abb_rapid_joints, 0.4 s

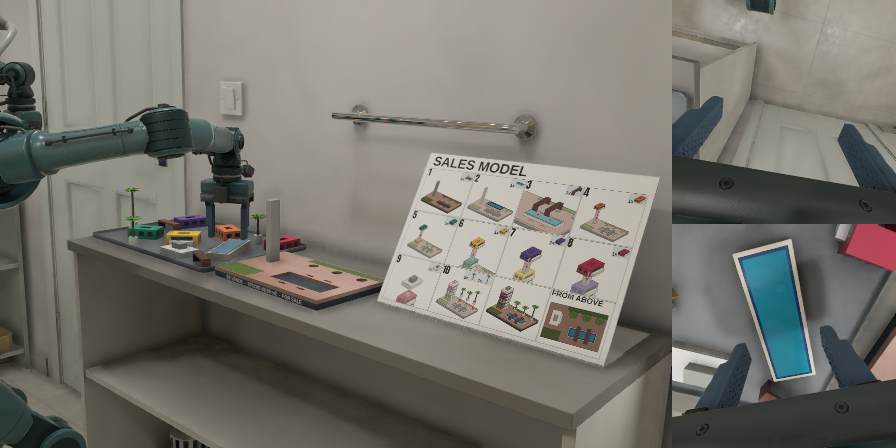R joints 106 47 -112 84 -78 81 4, 527 -292 854, 0 1 -100, 50 -86 0, 67. L joints -15 125 35 126 -54 82 -131, 324 262 985, 0 0 -100, 0 100 0, 110. Torso joints 271. Base. Camera -482 -1540 1216, 72 66 -21, 68 -74 2
T_ROB_R: MoveAbsJ [106.4,47.0,-112.0,83.9,-77.6,81.1,3.7], vmax, fine, tool0;
T_ROB_R: g_MoveTo 66.8;
T_ROB_L: MoveAbsJ [-15.1,125.0,34.6,126.0,-53.7,82.1,-131.2], vmax, fine, tool0;
T_ROB_L: g_MoveTo 110.0;
Set_torso [271.2];
Set_base [0.0,0.0,0.0];

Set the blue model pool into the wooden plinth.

T_ROB_R: MoveAbsJ [106.0,47.0,-112.2,84.0,-77.9,80.9,3.9], vmax, fine, tool0;
Set_base [0.0,-0.2,0.0];
